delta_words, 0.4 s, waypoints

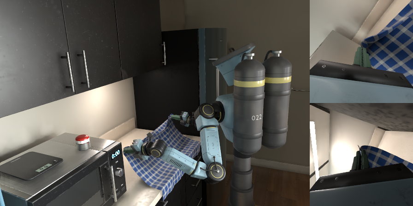R 100 582 1739, -85 -7 52, 21 87 46, 3. L -194 585 1216, -85 24 48, 39 88 25, 2. Camera 1678, -2 26 97, 100 7 0

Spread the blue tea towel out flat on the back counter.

R left 41 down 46 away 22 tipaway 3 ccw 2 tipright 10 close 1 L left 53 down 75 away 32 tipnear 4 tipright 8 open 1
